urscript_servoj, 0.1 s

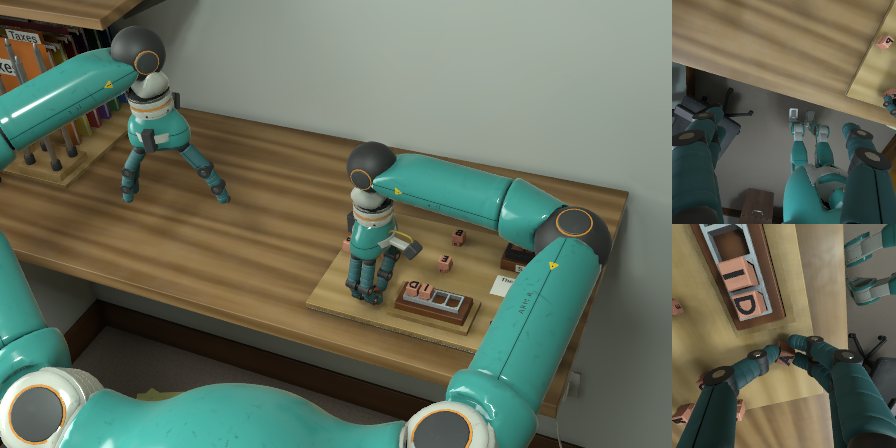R joints 121 54 -75 99 -77 90 97, 499 -71 924, -2 3 -100, -90 43 3, 10, tips 0 -14 144, 12 13 146, -12 15 147. L joints 154 74 -99 91 -57 101 -42, 490 224 1106, 0 0 -100, 0 -100 0, 126, tips 0 75 145, 12 -74 147, -12 -74 147. Torso joints 377. Camera -449 -288 1867, 74 21 -64, 20 -98 -9
servoj([2.1052, 0.9396, -1.3169, 1.7204, -1.3419, 1.5790, 1.6975]) # right
rq_move(234) # right
set_thumb([0.000, -0.014, 0.144]) # right
set_index([0.012, 0.013, 0.146]) # right
set_middle([-0.012, 0.015, 0.147]) # right
servoj([2.6946, 1.2955, -1.7355, 1.5959, -0.9942, 1.7605, -0.7336]) # left
rq_move(0) # left
set_thumb([0.000, 0.075, 0.145]) # left
set_index([0.012, -0.074, 0.147]) # left
set_middle([-0.012, -0.074, 0.147]) # left
set_torso([0.377])

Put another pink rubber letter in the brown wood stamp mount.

servoj([2.1448, 0.9578, -1.2828, 1.6968, -1.2977, 1.6404, 1.6006]) # right
rq_move(255) # right
set_thumb([0.000, 0.000, 0.138]) # right
set_index([0.012, 0.003, 0.142]) # right
set_middle([-0.012, 0.003, 0.142]) # right
